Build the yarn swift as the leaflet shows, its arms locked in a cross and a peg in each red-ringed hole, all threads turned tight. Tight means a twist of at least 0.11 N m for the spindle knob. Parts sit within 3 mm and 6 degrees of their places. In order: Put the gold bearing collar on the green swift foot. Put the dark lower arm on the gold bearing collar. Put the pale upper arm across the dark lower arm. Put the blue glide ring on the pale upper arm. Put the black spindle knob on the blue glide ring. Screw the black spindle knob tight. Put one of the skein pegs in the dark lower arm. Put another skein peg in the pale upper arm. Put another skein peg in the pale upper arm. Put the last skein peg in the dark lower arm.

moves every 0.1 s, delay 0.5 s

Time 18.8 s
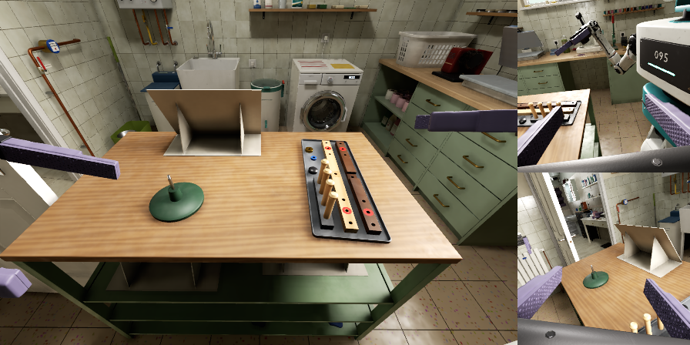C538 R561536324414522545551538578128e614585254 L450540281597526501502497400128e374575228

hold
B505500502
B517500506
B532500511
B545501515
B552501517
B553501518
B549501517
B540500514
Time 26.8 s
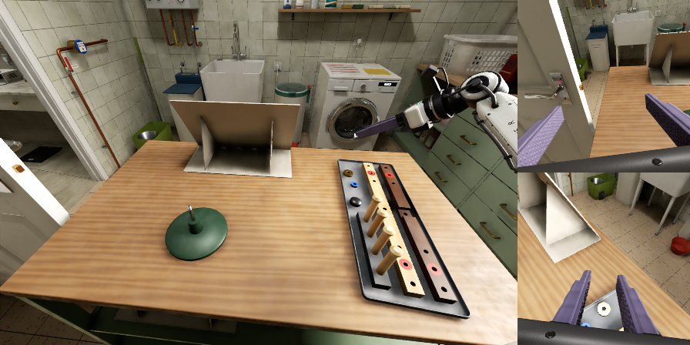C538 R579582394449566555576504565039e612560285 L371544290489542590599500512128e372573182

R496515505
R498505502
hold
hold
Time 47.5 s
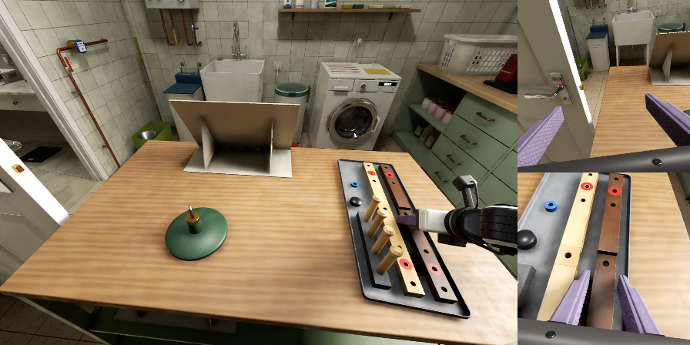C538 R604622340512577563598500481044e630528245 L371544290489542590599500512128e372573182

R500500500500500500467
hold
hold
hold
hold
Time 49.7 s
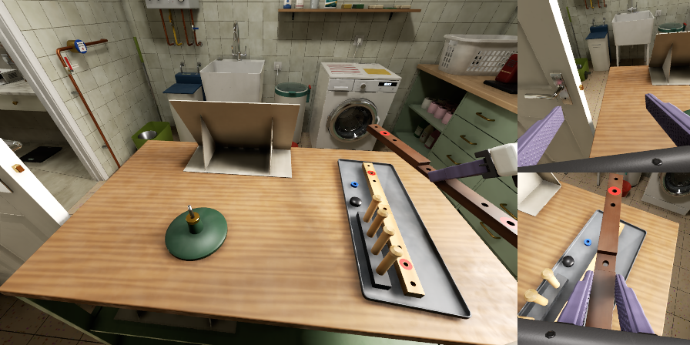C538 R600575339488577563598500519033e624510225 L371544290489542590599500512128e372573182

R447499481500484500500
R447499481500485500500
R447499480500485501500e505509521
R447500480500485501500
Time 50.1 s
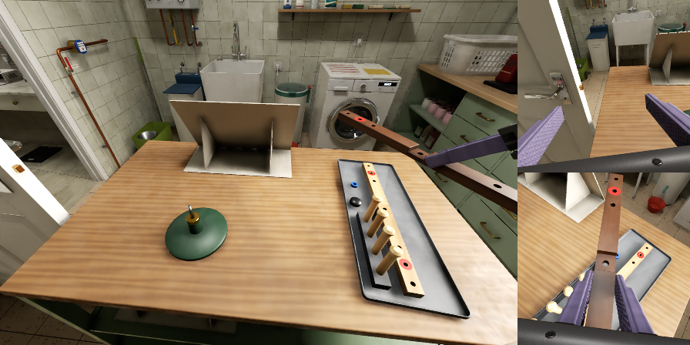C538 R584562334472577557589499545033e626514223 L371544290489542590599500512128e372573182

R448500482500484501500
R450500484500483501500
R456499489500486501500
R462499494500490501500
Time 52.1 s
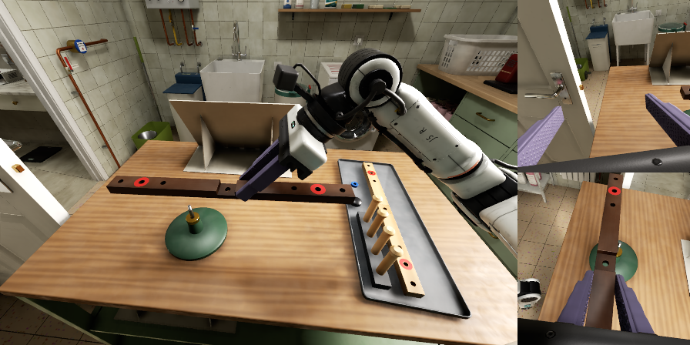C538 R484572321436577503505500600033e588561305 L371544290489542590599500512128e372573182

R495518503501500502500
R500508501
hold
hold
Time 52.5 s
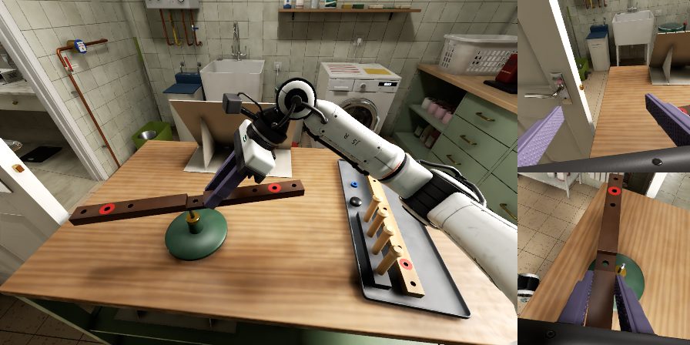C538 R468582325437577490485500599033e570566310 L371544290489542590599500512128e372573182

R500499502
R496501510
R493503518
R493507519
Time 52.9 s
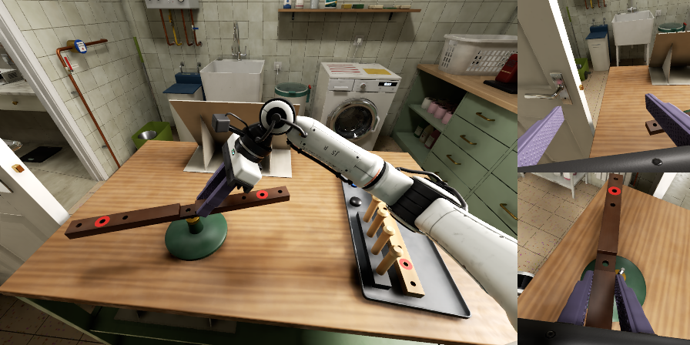C538 R461591327437577487479499598033e567569309 L371544290489542590599500512128e372573182

R494509514
R497510508
R500511503500501500500
R500508500
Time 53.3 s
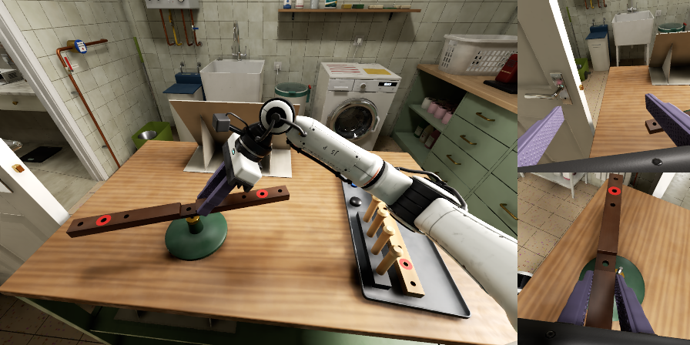C538 R461591329437577487479500598033e566569309 L371544290489542590599500512128e372573182

R500505499
hold
R500500500
hold
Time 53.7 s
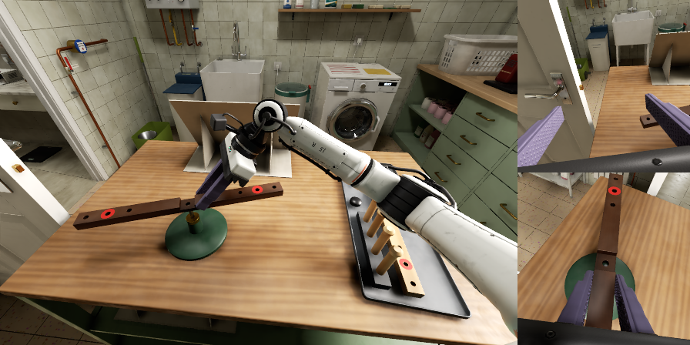C538 R459595335437576487479500598033e563569310 L371544290489542590599500512128e372573182

hold
R500505500
R500511500
R500514500
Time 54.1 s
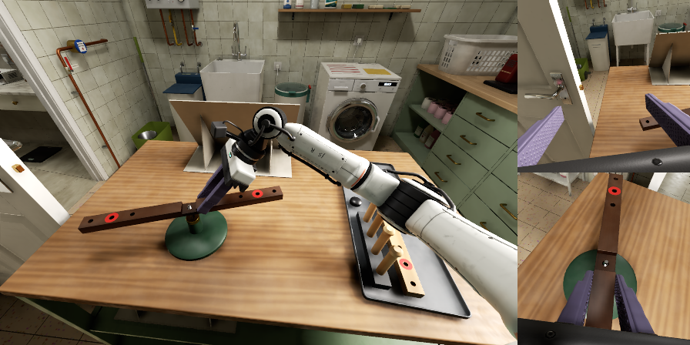C538 R458598335437577487479500598033e563570309 L371544290489542590599500512128e372573182

R500513500
R500509500
R500505500
R500502500
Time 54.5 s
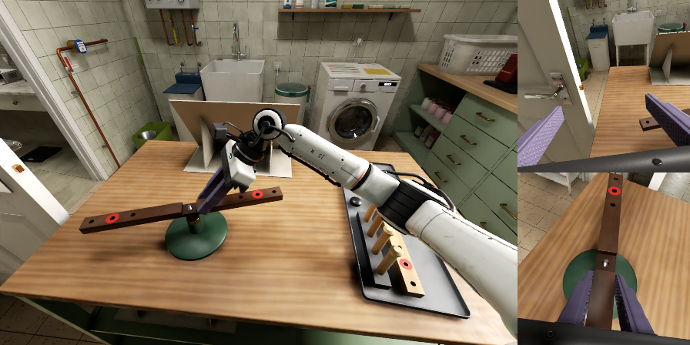C538 R458600335437577487479500598033e563571309 L371544290489542590599500512128e372573182

hold
hold
R500501500500500499511
hold
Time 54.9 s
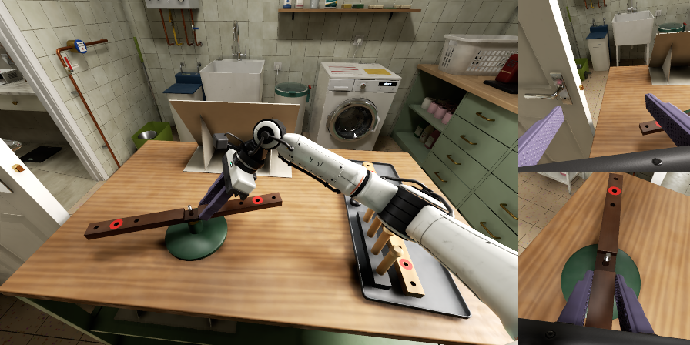C538 R458605335437577487479500598033e563573308 L371544290489542590599500512128e372573182

hold
hold
R502494500
R506483501
R510476501
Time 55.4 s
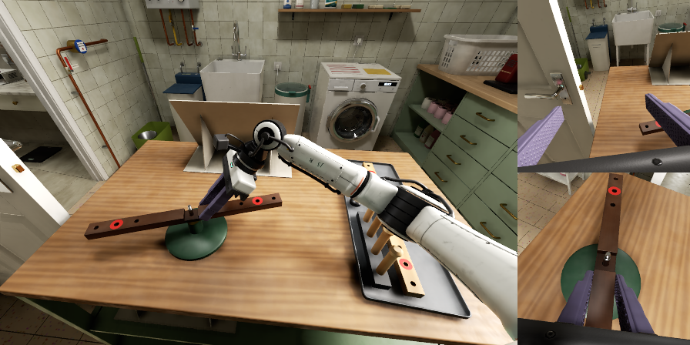C538 R458605335437576487479500598033e563573308 L371544290489542590599500512128e372573182

R514477500500501500500
R520481497500505499500
R527488493500511497500
R533492490499515496500
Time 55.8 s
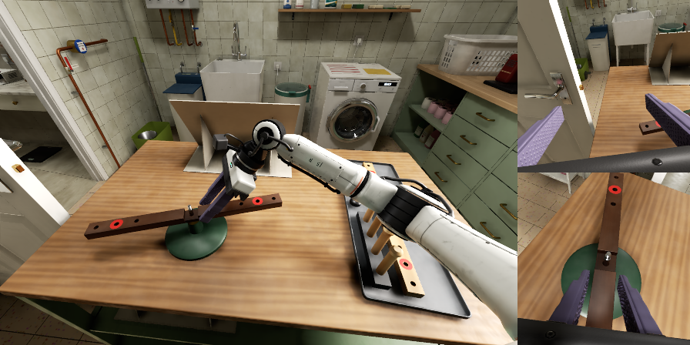C538 R459604335437577487479500598044e564573308 L371544290489542590599500512128e372573182

R538493488499517496500
R541493488499517496500
R541493487499517496500
R540493488499517495500
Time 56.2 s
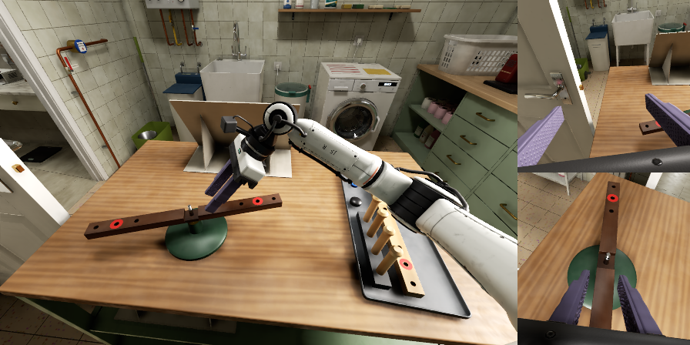C538 R465594335437577489483500599044e569569309 L371544290489542590599500512128e372573182

R538494490499517495500
R540496490499517495500
R544497490498517496500
R547499491498517496500
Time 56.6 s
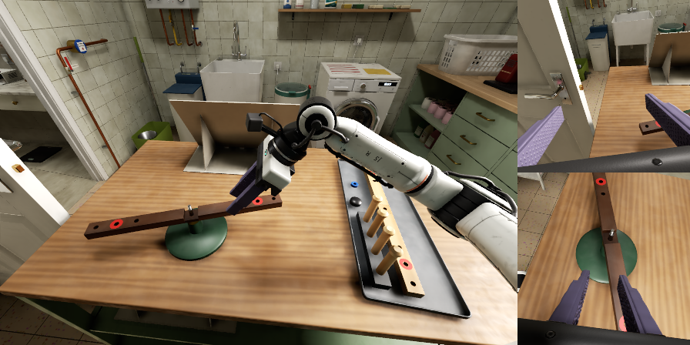C538 R481591330441581504508501600044e585567304 L371544290489542590599500512128e372573182

R548500493497517496500
R548500497497517496500
R548501501497517496500
R545501504496517497500
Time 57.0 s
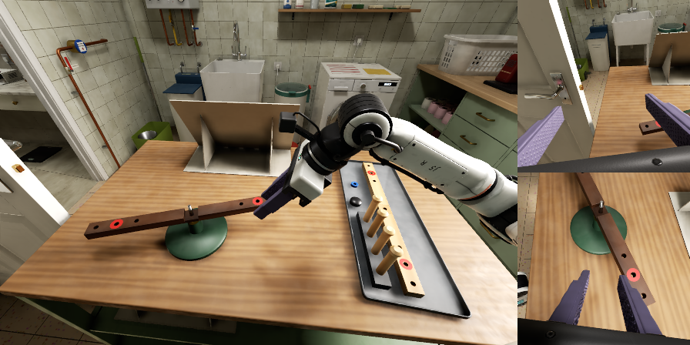C538 R499588325450585518534500594044e599562297 L371544290489542590599500512128e372573182

R539501507496517497500
R538500511496517497500
R541501513496517498500
R543501514496517498500
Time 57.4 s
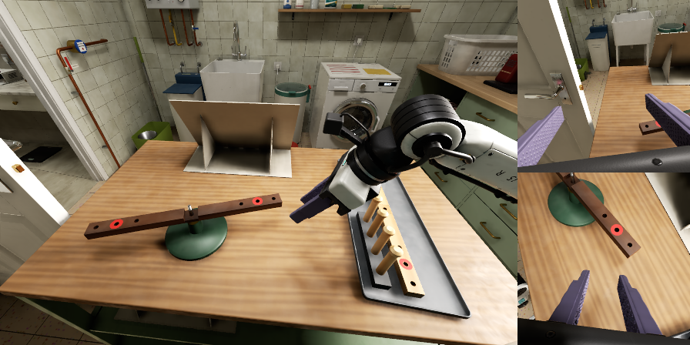C538 R520588322461588528558500582044e615554284 L371544290489542590599500512128e372573182

R543500514496517498500
R543500514496518498500
R544501514496518498500
R544501514496518497500
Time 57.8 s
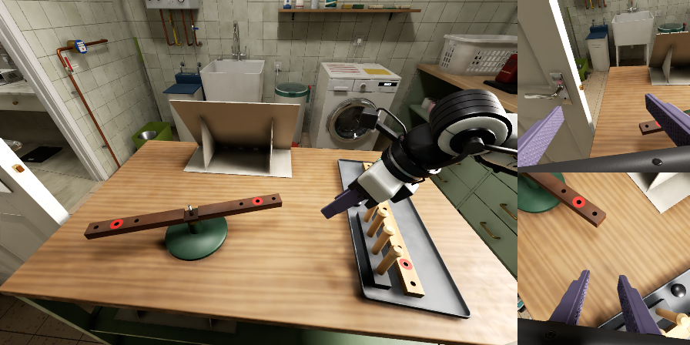C538 R536588324471590531575501566044e623544273 L371544290489542590599500512128e372573182

R543501514495517497500
R542501513496517498500
R540501512496518498500
R535507510496518498500
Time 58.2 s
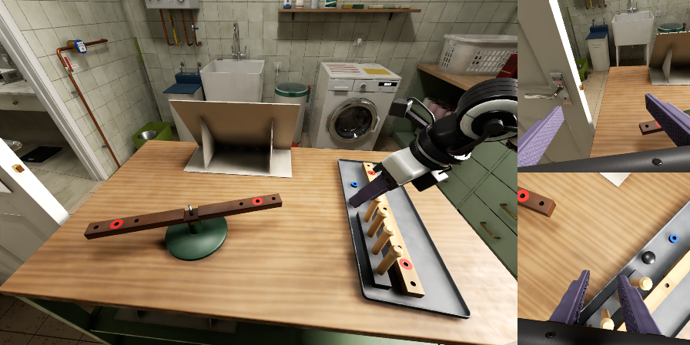C538 R557588331483593532591503541044e627535263 L371544290489542590599500512128e372573182

R526518508496517498500
R516528505497515498500
R507533502497513499500
R502534501498510500500
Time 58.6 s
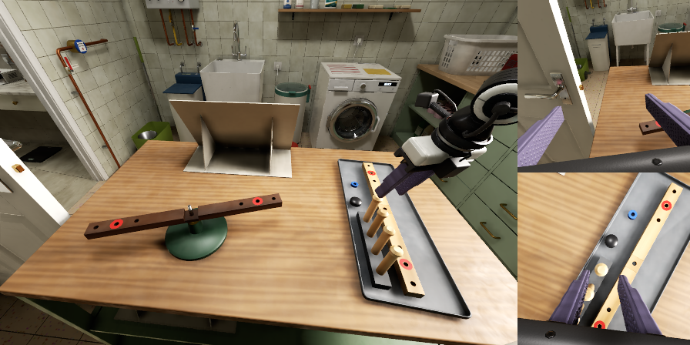C538 R576589337493596528599502515044e628532260 L371544290489542590599500512128e372573182

R500531501
R500521501
R500509501
hold
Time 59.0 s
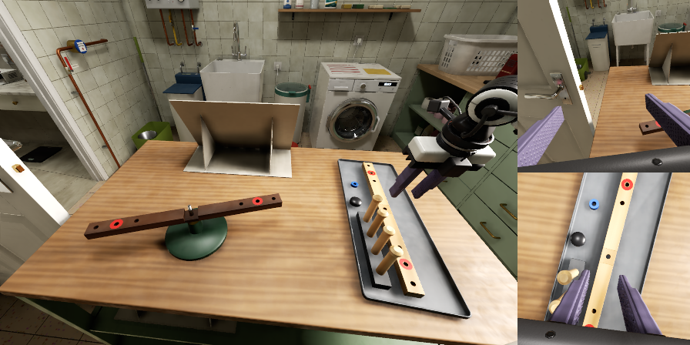C538 R588596341502597522599500489044e627534262 L371544290489542590599500512128e372573182

hold
hold
R500510501
R500520502
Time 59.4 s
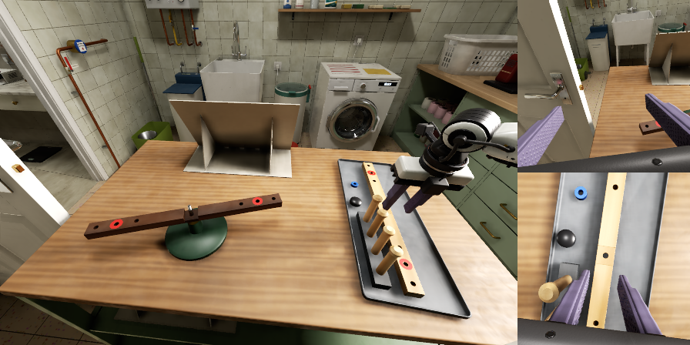C538 R589609341504598520598500480044e627537264 L371544290489542590599500512128e372573182

R500524503
R500523503
R500519502
R500514501
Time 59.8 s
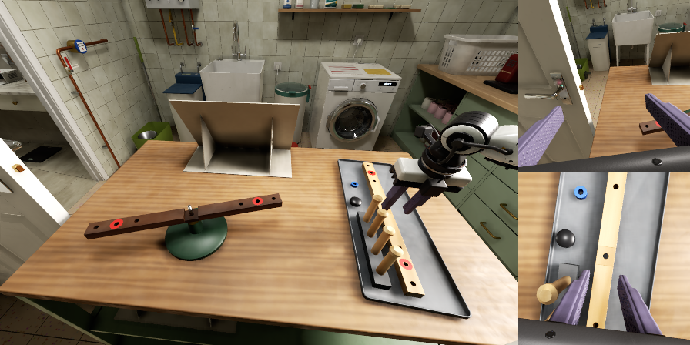C538 R589610341504598521598500481044e627537264 L371544290489542590599500512128e372573182

R501507501
hold
hold
R499499500500500500460
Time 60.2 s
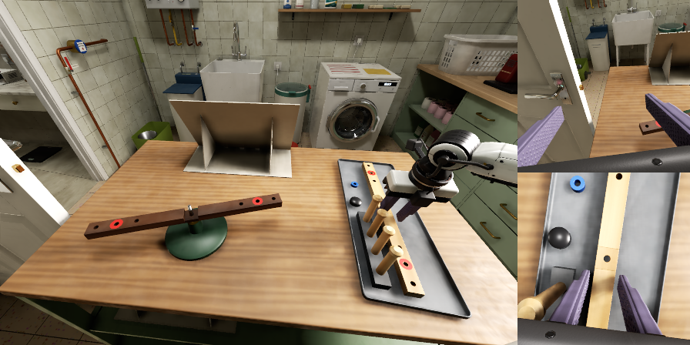C538 R589620342504598520598500481044e626540266 L371544290489542590599500512128e372573182

R500500500500500500460
R500500500500500500460
R500500500500500500464
hold
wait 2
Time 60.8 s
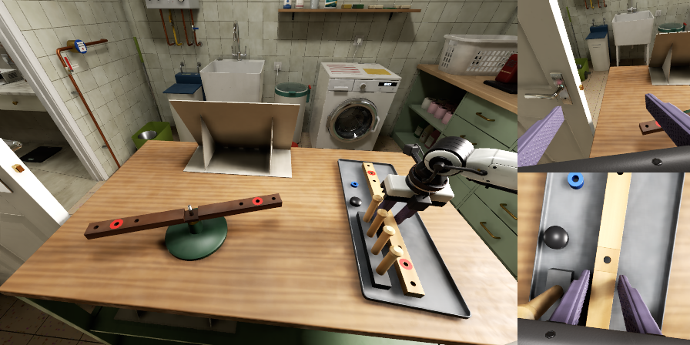C538 R589623343504598520598500481044e626541267 L371544290489542590599500512128e372573182

hold
R500488500
R500475500
R500467500
R500463500500499500500
R500456500500497500500
R498450499501497500500
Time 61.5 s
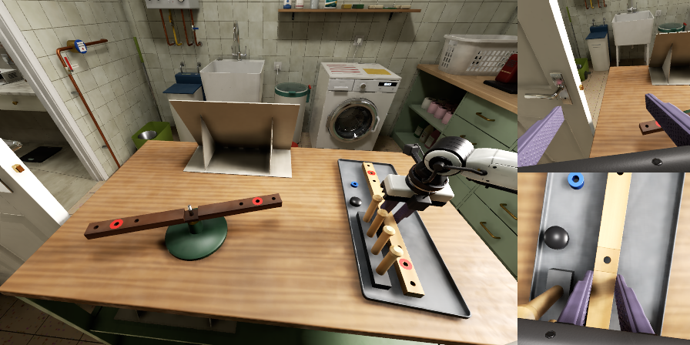C538 R589623343504598520598500481033e626541267 L371544290489542590599500512128e372573182

R488452495501497500500
R476459490500496500500
R464474486500495499500
R455488482500495499500
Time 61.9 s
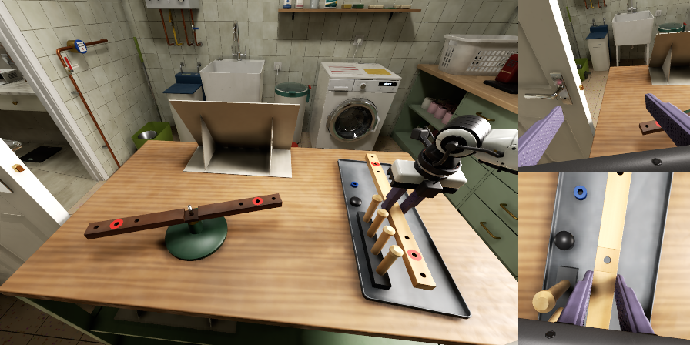C538 R589610342504598520598500481033e626539266 L371544290489542590599500512128e372573182

R450496480500496500500e486519526
R450499480500497501500
R450500479500496501500e479516530
R449501479500496501500e477509531
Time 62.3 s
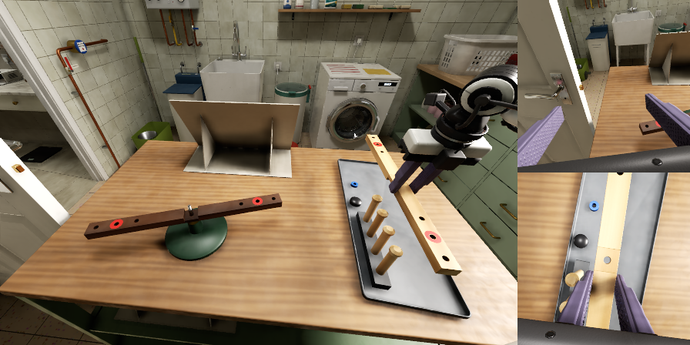C538 R584589340502598521599500487033e626539267 L371544290489542590599500512128e372573182

R449500479500496501500e474500532
R450499479499496500500e472492533
R450500480500496501500e468489532
R450500481500496501500e465487531
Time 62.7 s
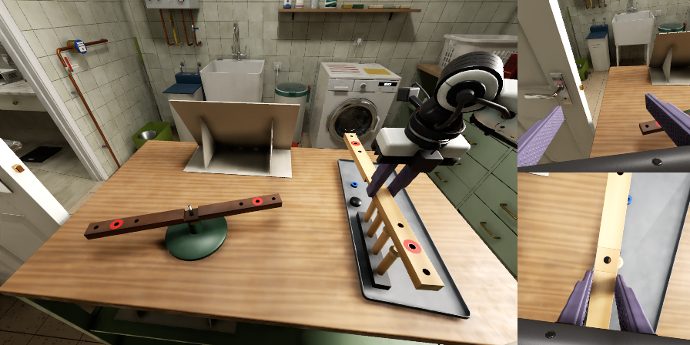C538 R563586332502598521600499492033e619548279 L371544290489542590599500512128e372573182

R449499483500495501500e461482530
R448499487500495501500e459474527
R447499492500496501500e457471523 Le501501500
R446499496500497501500e455469519
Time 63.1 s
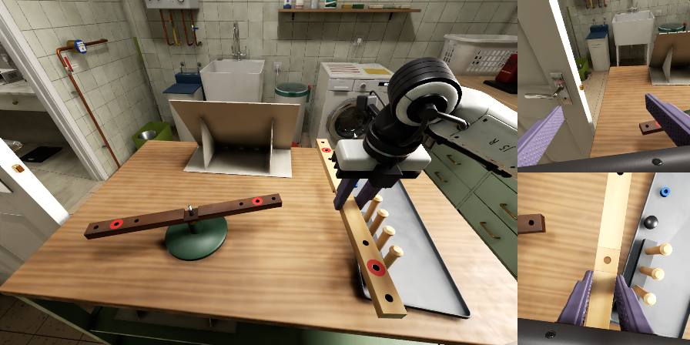C538 R541586323501598521600499498033e608549293 L371544290489542590599500512128e372573182

R446500500500497501500e453475515
R446499504500496501500e452487512
R446499506500496501500e452495509
R446499507501496501500e451497505
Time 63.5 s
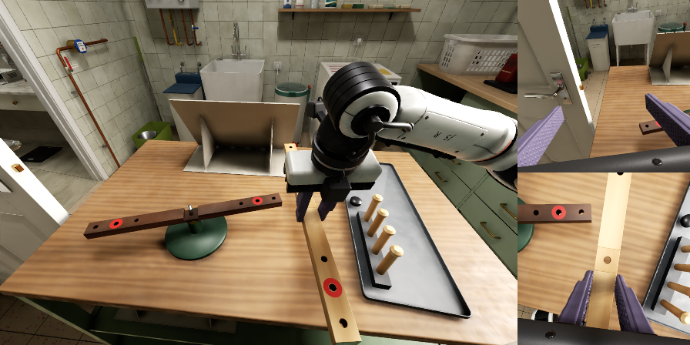C538 R518586315500598521600499504033e590541307 L371544290489542590599500512128e372573182

R446499509501496501500e453499502
R446499511501496502500e453498498
R447499512501496502500
R447499511501496501500
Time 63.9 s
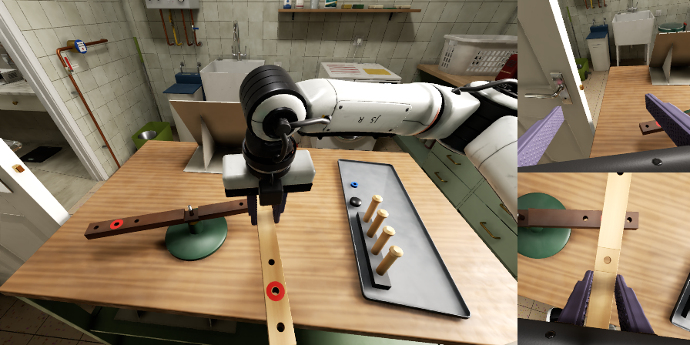C538 R495587315499598520600499509033e569531314 L371544290489542590599500512128e372573182

R448499511500496501500
R451501511500497501500
R467510508501498502500
R484518504
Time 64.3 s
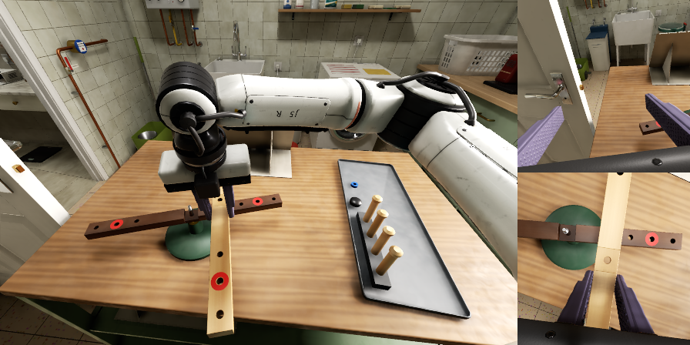C538 R471586319498598520599499514033e547529315 L371544290489542590599500512128e372573182

R495513502
R500504501
hold
hold
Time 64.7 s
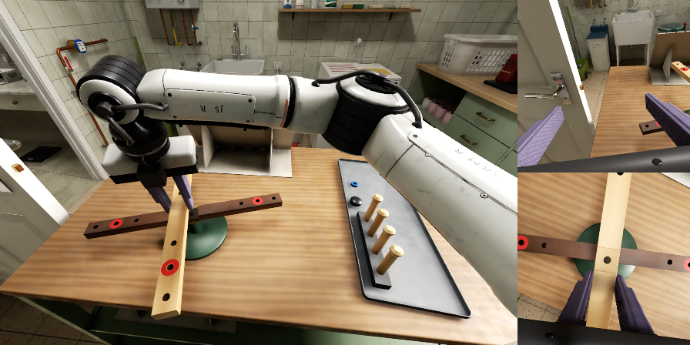C538 R449586323497598519598499520033e526528310 L371543290489542590599500512128e372573182

R512502502
R523506504
R520511504
R511514502
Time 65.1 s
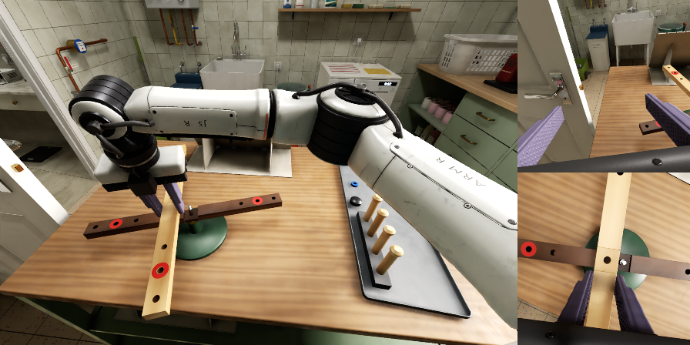C538 R445591324496598520598500520033e523531310 L371543290489542590599500512128e372573182

R504515501
R501514500
R500511500
R499506500
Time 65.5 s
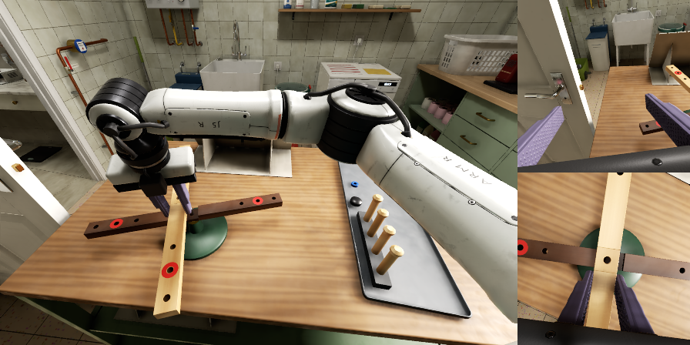C538 R450593325495598521598501520033e528532312 L371543290489542590599500512128e372573182

hold
hold
hold
R500503499
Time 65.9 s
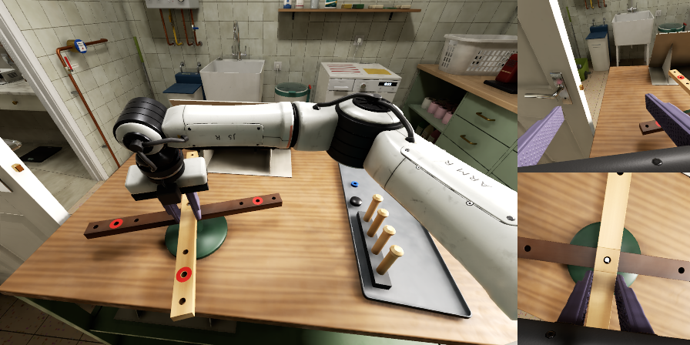C538 R453599326496598520598500520033e531535313 L371543290489542590599500512128e372573182

R500506499
R500506500
R500504500
hold
hold
